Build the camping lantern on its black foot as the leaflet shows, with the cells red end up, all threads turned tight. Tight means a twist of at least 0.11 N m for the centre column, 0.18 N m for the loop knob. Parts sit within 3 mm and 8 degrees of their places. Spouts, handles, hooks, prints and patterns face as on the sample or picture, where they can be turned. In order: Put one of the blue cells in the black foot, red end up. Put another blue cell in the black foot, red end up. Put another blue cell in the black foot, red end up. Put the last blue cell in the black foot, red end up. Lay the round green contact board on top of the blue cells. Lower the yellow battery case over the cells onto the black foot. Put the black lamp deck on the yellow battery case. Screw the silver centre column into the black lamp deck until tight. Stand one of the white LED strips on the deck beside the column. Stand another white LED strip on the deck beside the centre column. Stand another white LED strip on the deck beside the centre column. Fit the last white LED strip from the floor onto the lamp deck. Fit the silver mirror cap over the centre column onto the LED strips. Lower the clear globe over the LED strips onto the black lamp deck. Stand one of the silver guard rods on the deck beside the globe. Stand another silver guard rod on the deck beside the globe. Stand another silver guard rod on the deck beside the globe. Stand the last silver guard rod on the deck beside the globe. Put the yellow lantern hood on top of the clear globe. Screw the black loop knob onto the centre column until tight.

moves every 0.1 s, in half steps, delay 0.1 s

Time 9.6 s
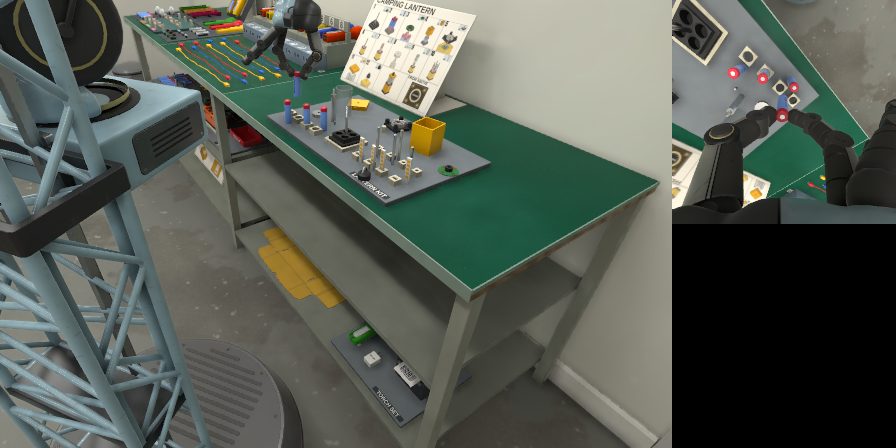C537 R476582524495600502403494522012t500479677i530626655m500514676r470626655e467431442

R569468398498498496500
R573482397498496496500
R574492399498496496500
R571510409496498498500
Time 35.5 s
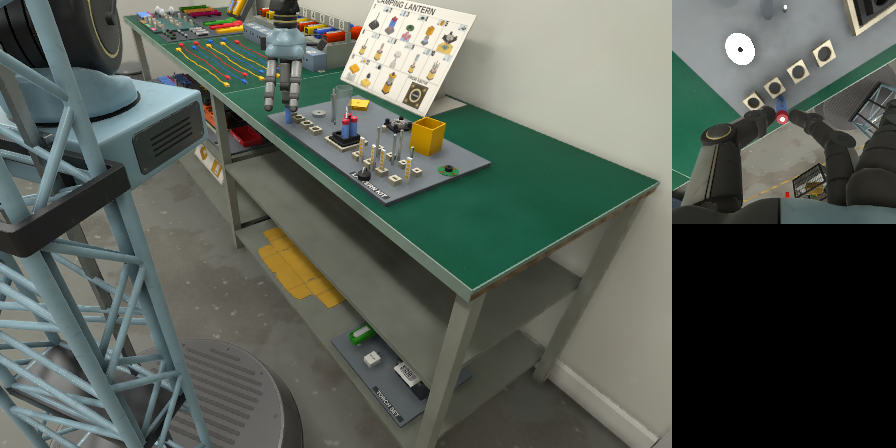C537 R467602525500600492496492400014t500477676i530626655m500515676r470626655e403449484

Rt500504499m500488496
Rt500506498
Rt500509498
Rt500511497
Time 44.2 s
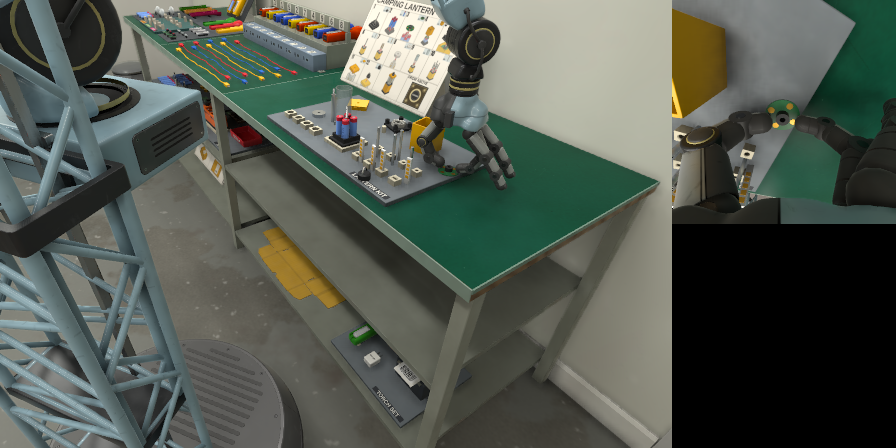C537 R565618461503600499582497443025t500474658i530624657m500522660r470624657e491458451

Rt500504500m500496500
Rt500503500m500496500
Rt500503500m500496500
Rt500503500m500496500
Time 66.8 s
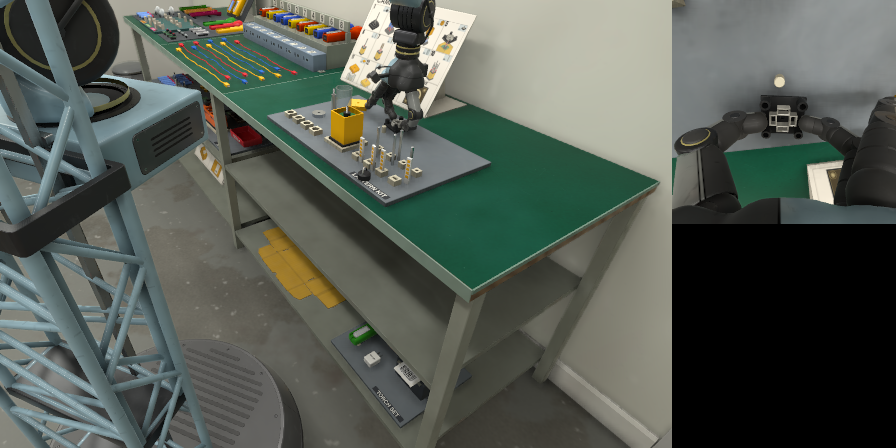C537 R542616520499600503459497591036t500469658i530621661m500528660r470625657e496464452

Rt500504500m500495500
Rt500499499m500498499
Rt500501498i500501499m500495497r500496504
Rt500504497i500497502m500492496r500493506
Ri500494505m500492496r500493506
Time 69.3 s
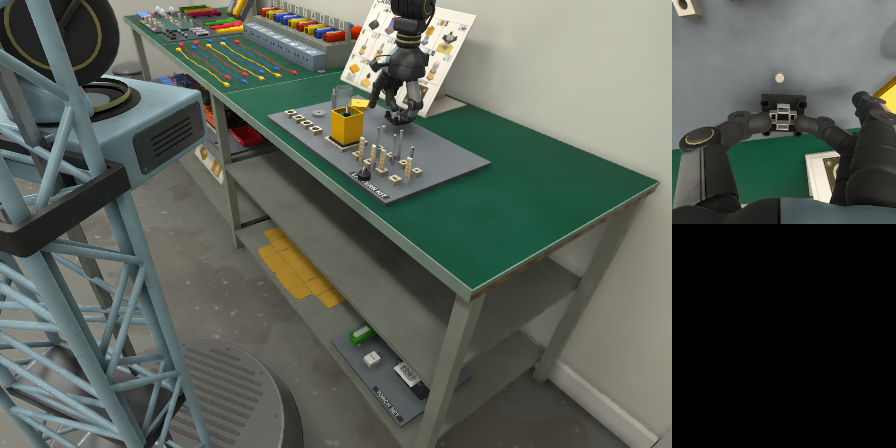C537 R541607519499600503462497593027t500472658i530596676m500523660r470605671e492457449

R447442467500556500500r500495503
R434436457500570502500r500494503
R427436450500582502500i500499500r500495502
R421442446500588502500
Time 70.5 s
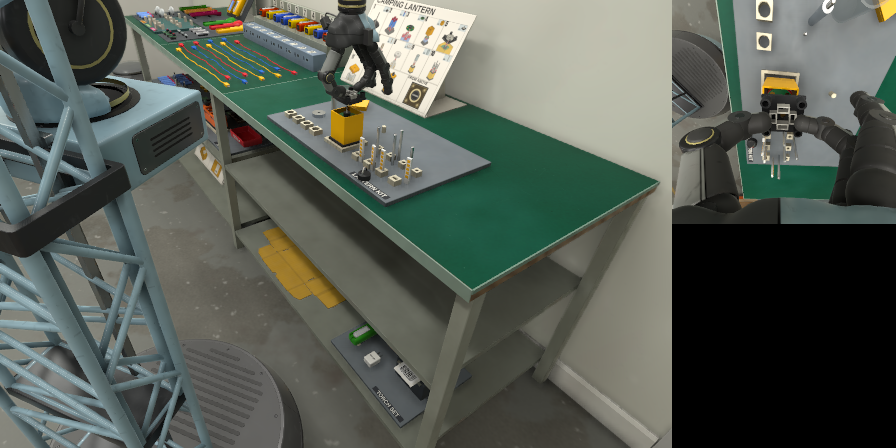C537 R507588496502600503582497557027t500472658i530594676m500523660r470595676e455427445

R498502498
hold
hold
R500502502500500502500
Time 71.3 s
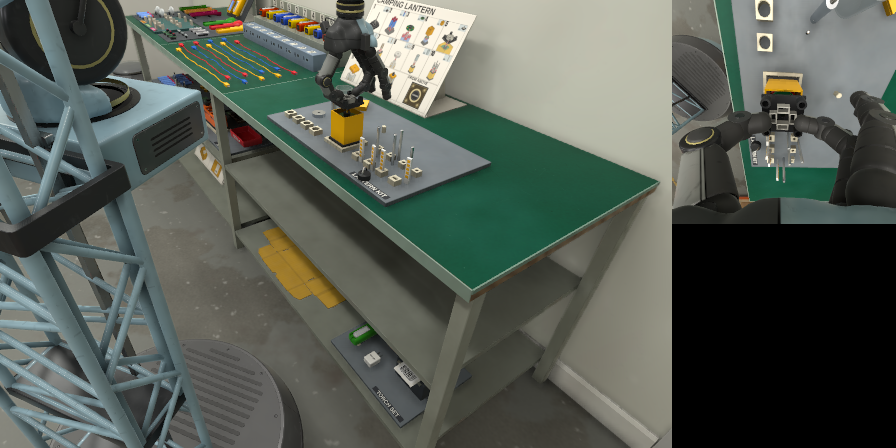C537 R506590496502600503582497557027t500472658i530594676m500523660r470595676e455428446

R500508500
R500506500
hold
R500500500
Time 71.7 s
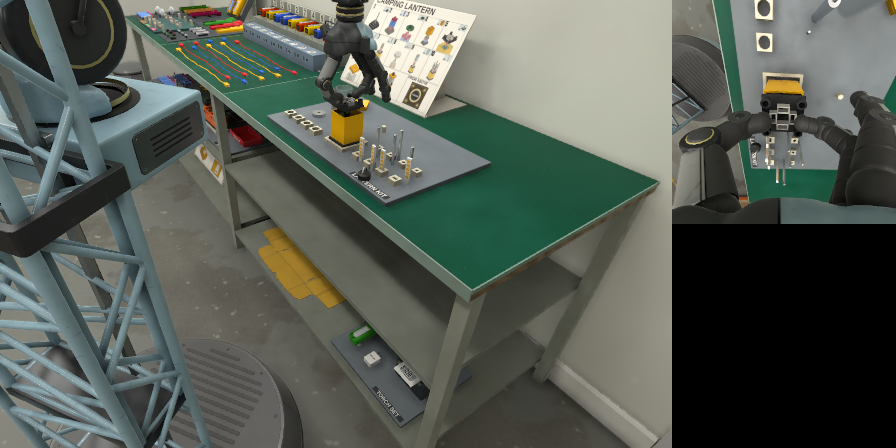C537 R506591496501600503582497557027t500472658i530594676m500523660r470595676e456428447

hold
hold
hold
R500508500
R500516500
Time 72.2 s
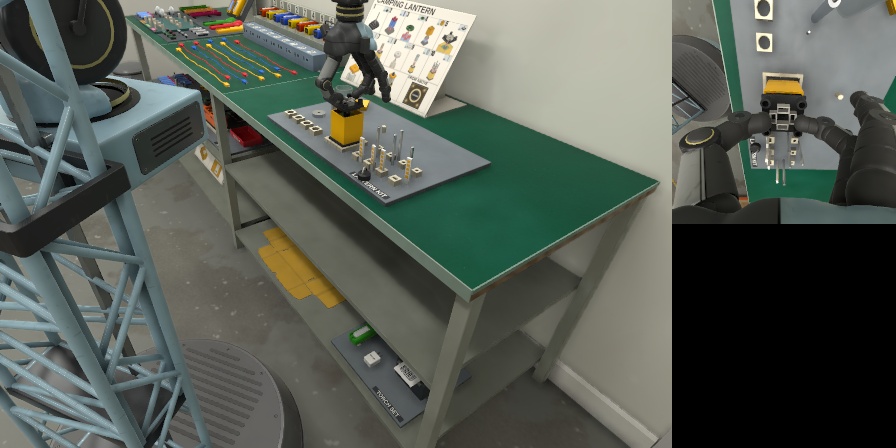C537 R506591496502600503582497557027t500472658i530594676m500523660r470595676e456429447

R500520500
R500518500
hold
R500504500
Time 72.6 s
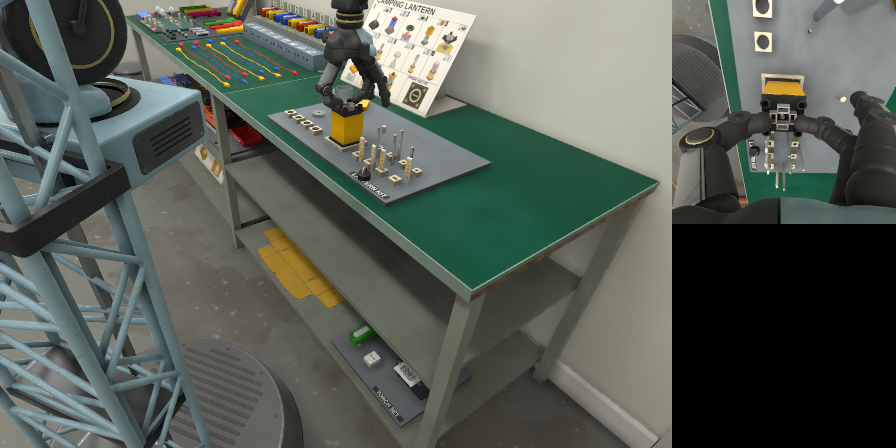C537 R506595496501600503582497557028t500472658i530594676m500523660r470595676e458430448

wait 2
Rt500503499m500494498
Rt500500499m500499500
Rt500499500m500501500
hold
Rt500498500m500502500
Rm500502500
Rt500494500i500502499m500506500r500502499
Rt500492500i500515492m500509500r500515492
Rt500494500i500517491r500517491
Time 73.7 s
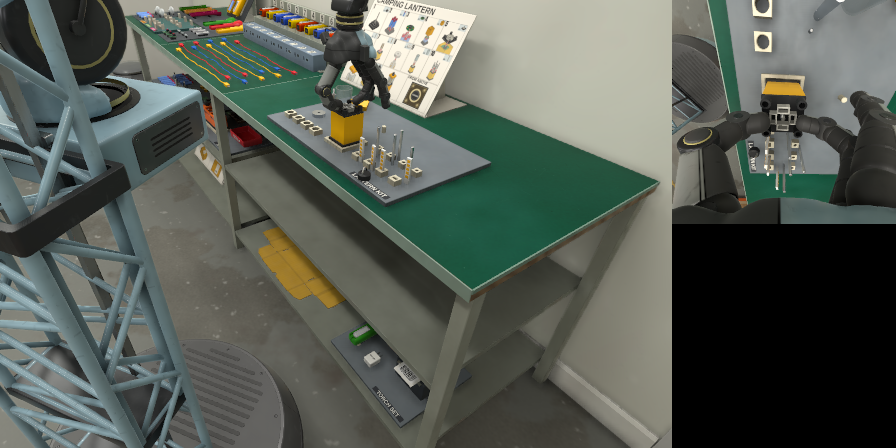C537 R506595496501600503582497557035t500469658i530595676m500527660r470596676e458430449

Ri500517490r500516490
Rt500499500i500515489r500516489
Ri500513490r500513490
Ri500510492r500510492
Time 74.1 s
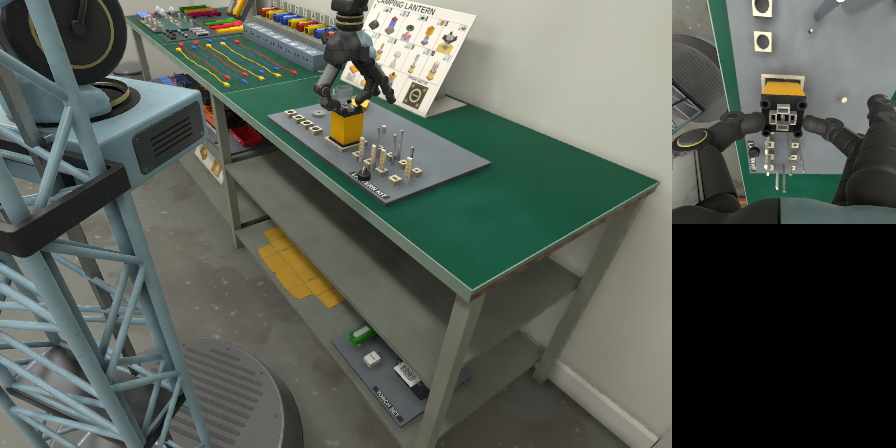C537 R506595496502600503582497557046t500464658i530616664m500534660r470618663e458430449

hold
Ri500503498r500504497
hold
R500490500r500502498
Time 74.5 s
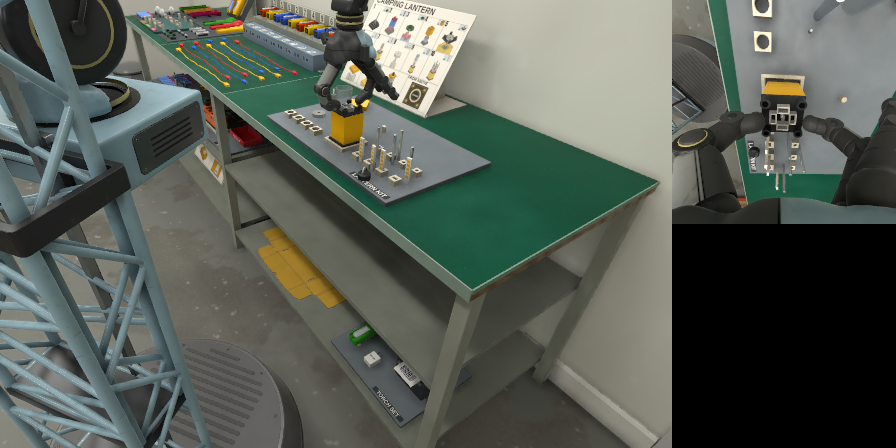C537 R506595496502600503582497557046t500464658i530625657m500534660r470623658e458430449

R500476500
R500466498
R500466498
R500474500
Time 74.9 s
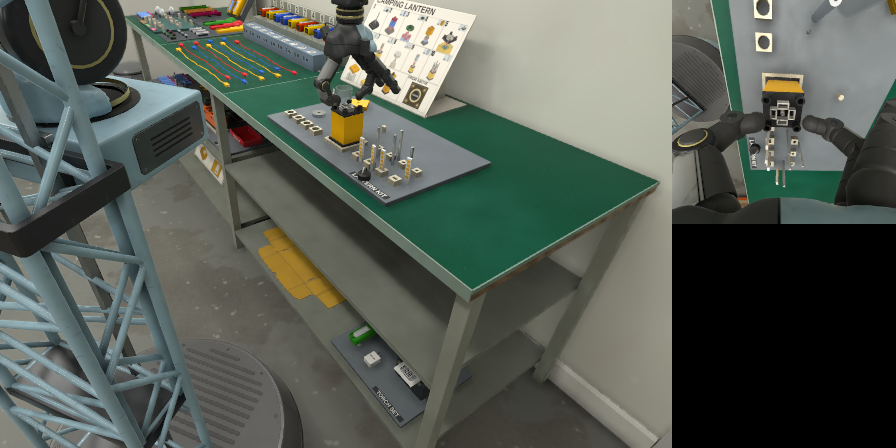C537 R506590496502600503582497557046t500464658i530625657m500534660r470625657e455427446

R500486502
hold
R500500500
hold
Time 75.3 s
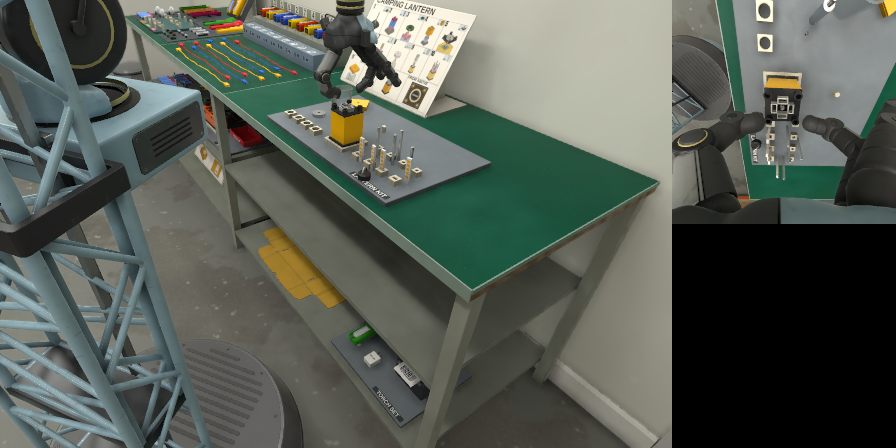C537 R506588496502600503582497557046t500464658i530625657m500534660r470625657e454427445

Rt500498503m500502502
Rt500486513m500514512
Rt500468520m500535519
Rt500451516m500543516
Rt500459507m500537507
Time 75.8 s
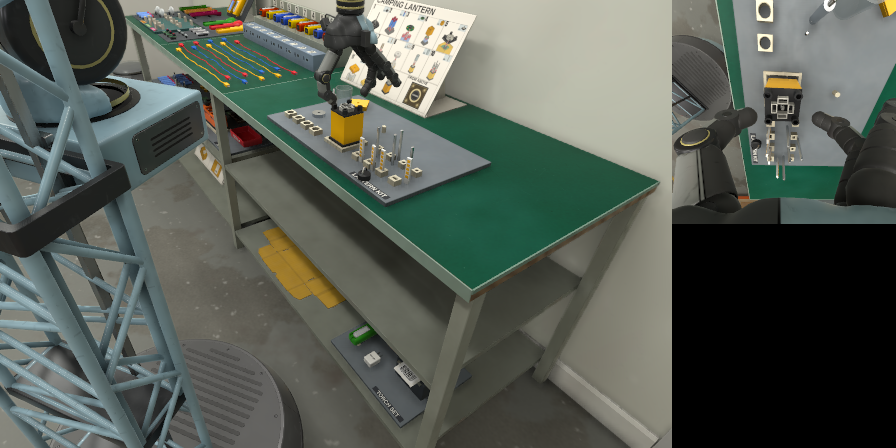C537 R506588496502600503582497557106t500436677i530625657m500565679r470625657e454427445

Rt500473499m500522500
Rt500487497m500513498
hold
hold
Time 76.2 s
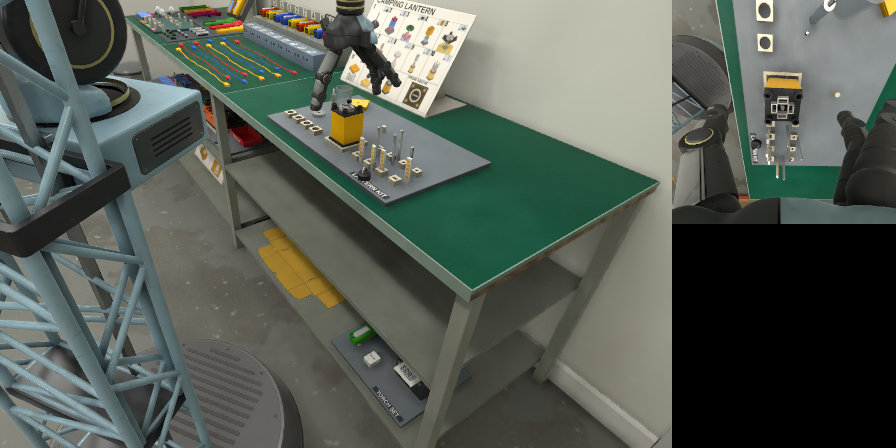C537 R506588496502600503582497557152t500408676i530625657m500590678r470625657e454427445

Rt500499498i500502498m500498500r500502498
Rt500512504m500483505
Rt500519506m500483505
Rt500521507i500502498m500483505
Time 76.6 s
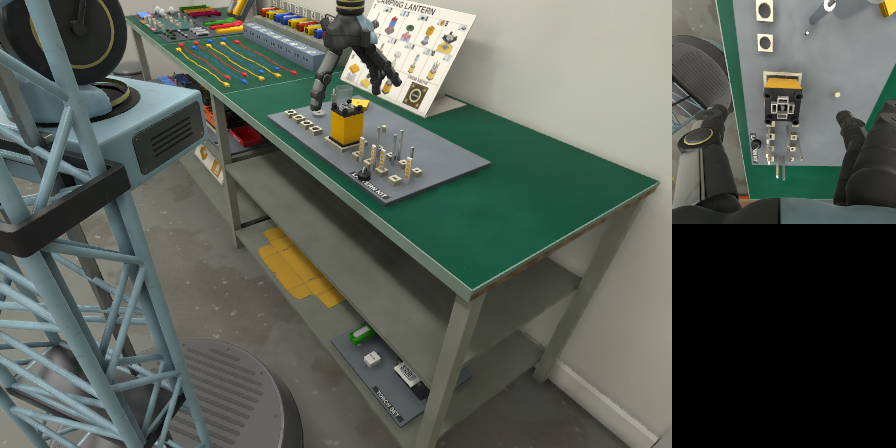C537 R506588496502600503582497557139t500416678i530625657m500578682r470626655e454427445

Rt500516505m500483504
Rt500511503m500483503
Rt500508501m500485502
Rm500490500
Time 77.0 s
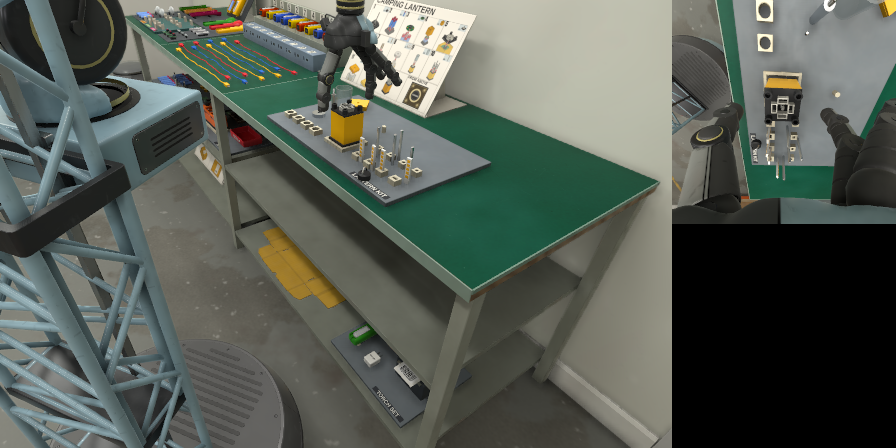C537 R506588496502600503582497557105t500431683i530625657m500560686r470626655e454427445

Rt500505500m500493500
Rt500506499m500494499
Rt500508499m500494499
Rt500509499m500495499
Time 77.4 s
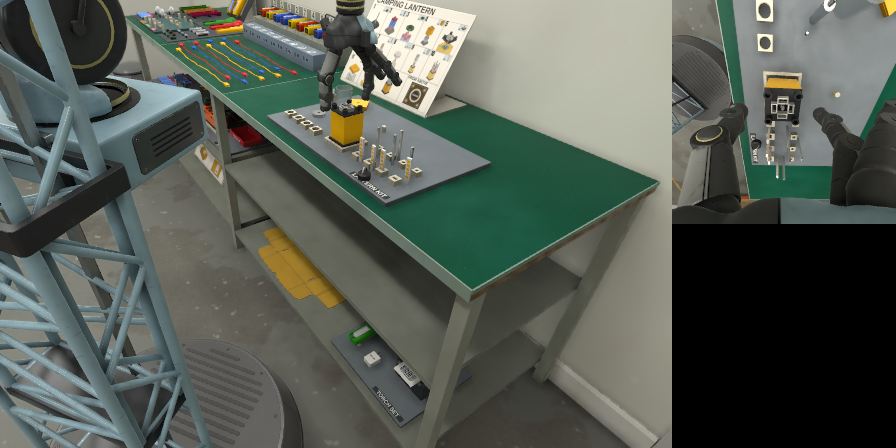C537 R506588496502600503582497557087t500440683i530625657m500550685r470626655e454427445

R500498500500498502500t500492494i500499500m500525494r500498502
R500490500500490500500t500490493m500527493
R500482504500478500500t500493494m500520494
R497478512500456500500t500501497i500503497m500503497
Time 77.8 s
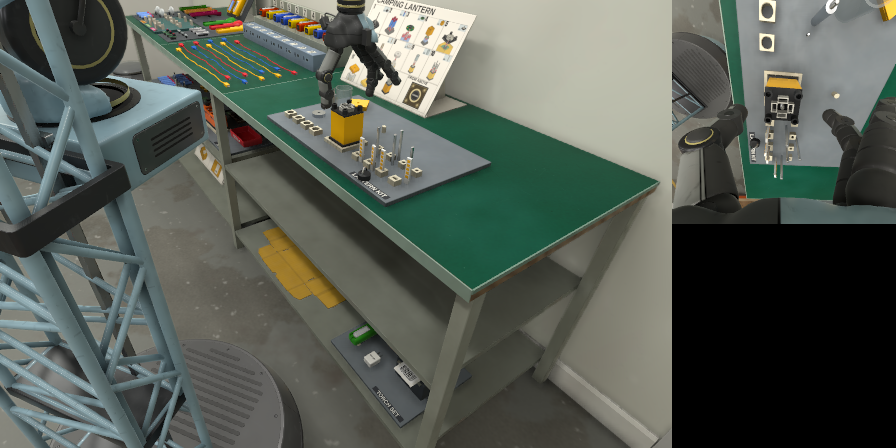C537 R506586496501600503578497563115t500434677i530620661m500572679r470625657e455426443

R496482520500438498500t500507499m500494499
R493488527502426498500t500510500m500490500
R490492535502422500500t500510500m500489500
R492496539502420500500t500505500m500489500
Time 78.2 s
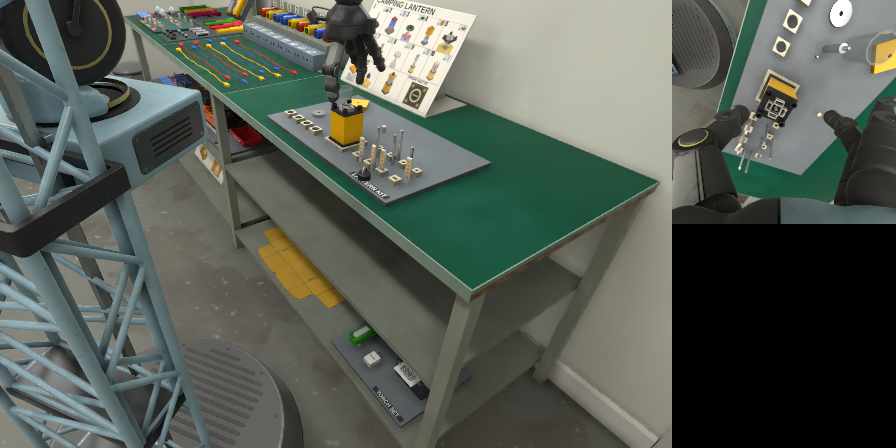C537 R504583503500600504531496595094t500444676i530620661m500562678r470625657e458426440

R492500541502420500500m500489500
R490500543502422500500t500502500m500489500
R488500543502422500500t500504500m500488500
R489504545502422500500t500506500m500488500
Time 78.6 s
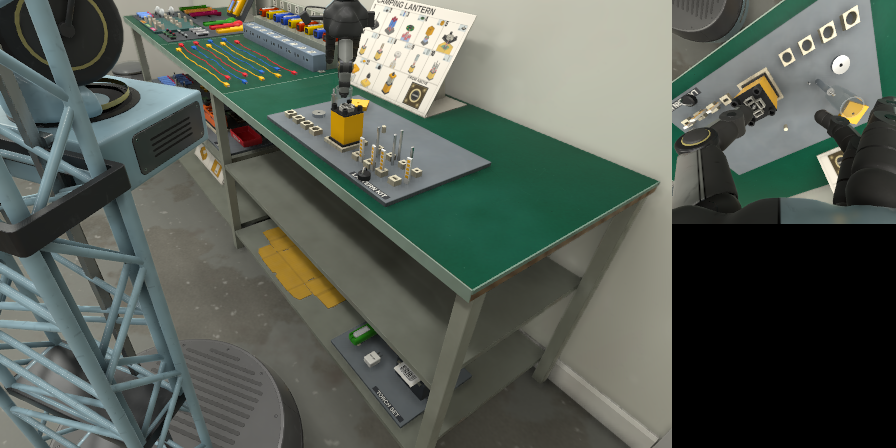C537 R502583510498600504482495598081t500446676i530620661m500550678r470625657e464428440

R490506543502420500500t500508500m500488500
R491508545504420500500t500510500m500488500
R490510543504422502500t500511500m500488500
R490510543502422502500t500512500m500488500
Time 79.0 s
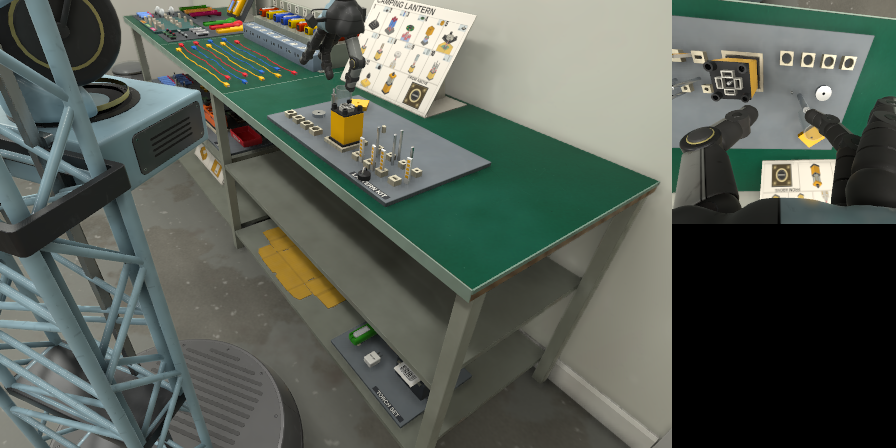C537 R500584520495600504431494572058t500455676i530620661m500536678r470625657e472434440

R490512541502420500500t500512500m500488500
R490514537502420500500t500512500m500494500
R493518533502422502500t500513500m500494500
R495522526502430502500t500504498i500504496m500494498
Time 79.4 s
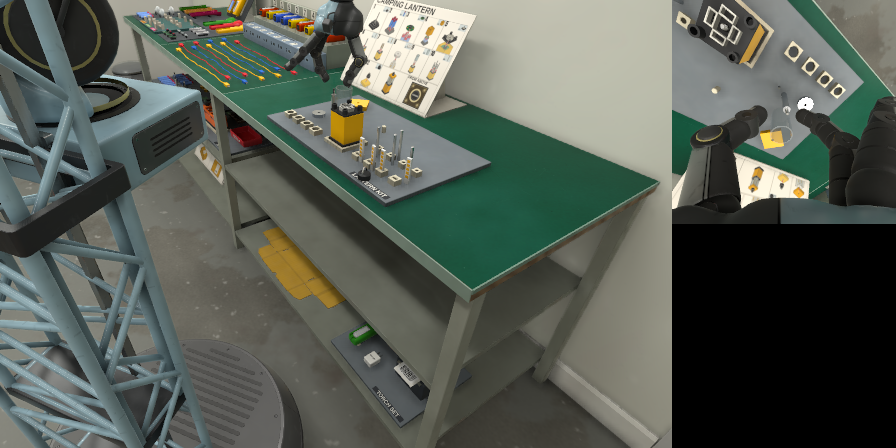C537 R498587527493600502403493523034t500468676i530620661m500526678r470625657e480441443

R496526518502442502500t500511496i500501499m500480493r500495504
R497524510502464502500t500503500i500505496m500499500r500500499
R498524504500482500500t500504500i500505496m500497500r500499500
R500522500t500510498i500502498m500491497r500496503
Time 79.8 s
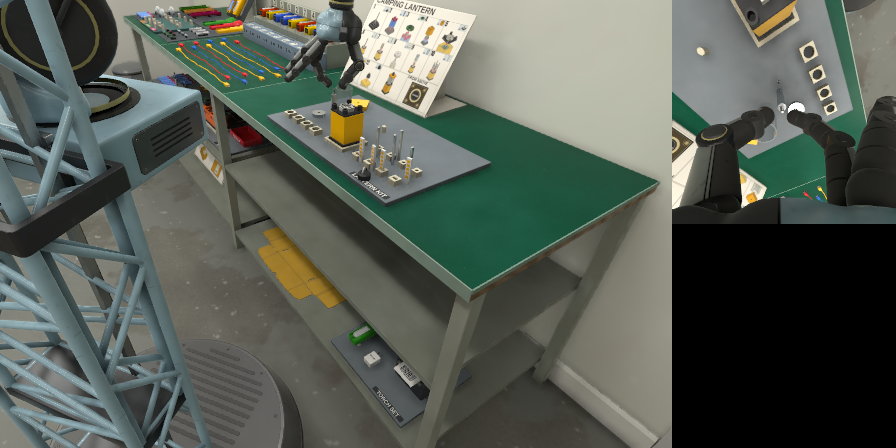C537 R497592530492600500401492494020t500475675i530621660m500518676r470623658e486447444

R500520500t500500501i500503497m500505502r500502499
R500520500r500502499
R500522500i500503497r500504497
R498522500m500505501
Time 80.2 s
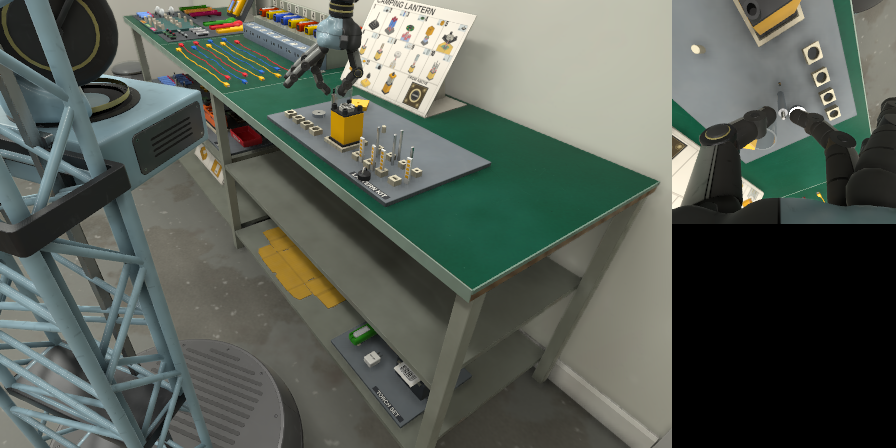C537 R497597530492600500401492494022t500476676i530624658m500521678r470624657e487449446

R500520500
hold
R500504500
hold
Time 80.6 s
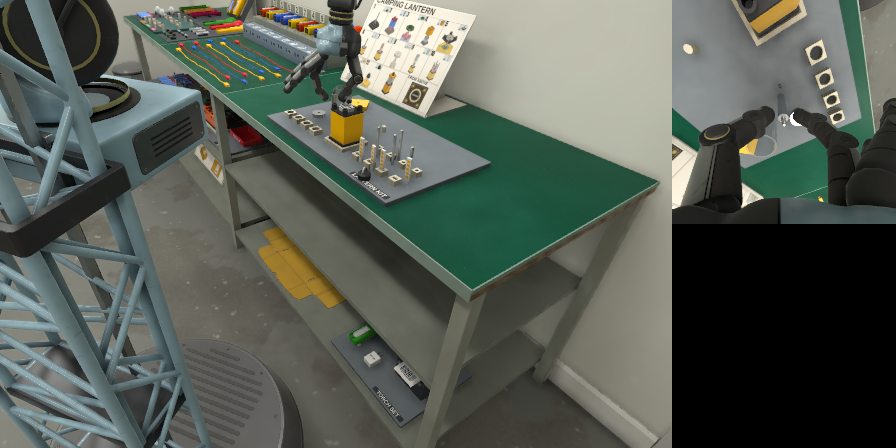C537 R497599530492600500401492494024t500475676i530625657m500523678r470625657e487451447

hold
hold
hold
hold
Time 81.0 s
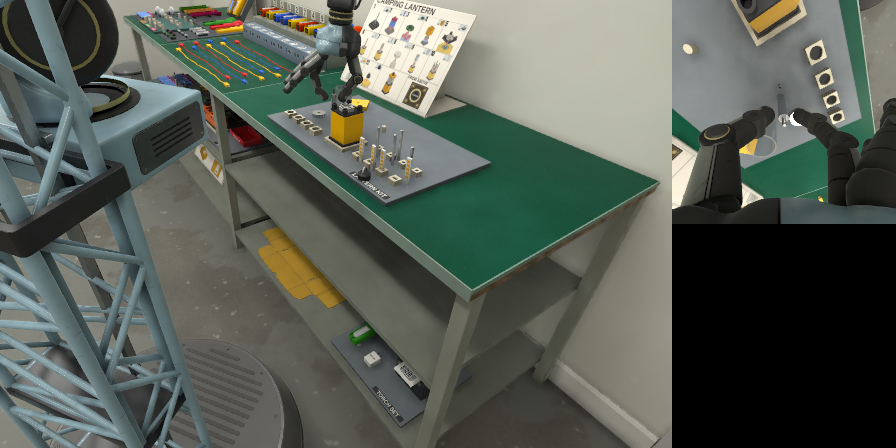C537 R497599530492600500400492494024t500475676i530625657m500523678r470625657e487450447

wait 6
Rt500501500m500499500
Rt500504500m500496500
Rt500505500m500495500
Rt500505500m500495500
Rt500505500m500495500
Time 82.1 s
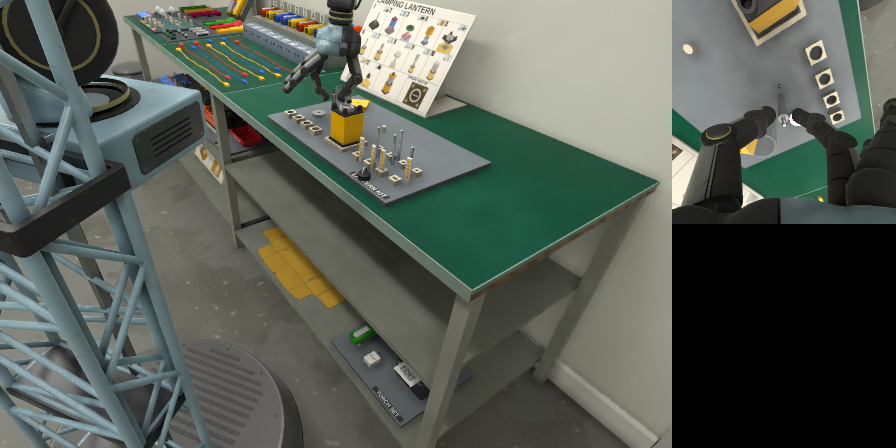C537 R497599530492600500400492494017t500478676i530625657m500519678r470625657e487450447

Rt500505500m500495500
Rt500505500m500495500
Rt500504499i500500501m500494498r500499501
Rt500512495i500495504m500481491r500495505
